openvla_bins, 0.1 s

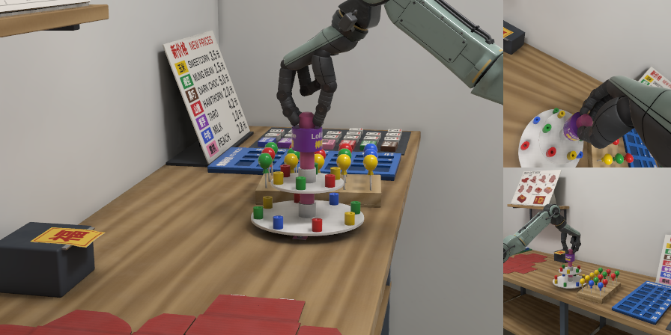R 99 -91 1486, 1 97 24, -85 -11 51, 20, tips 18 36 148, 31 75 149, 8 76 149, -14 52 67. Base. Camera 1324, -2 -97 -24

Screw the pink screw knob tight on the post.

128 128 128 128 139 131 12 128 128 127 128 128 128 128 128 128 128 128 128 128 128 128
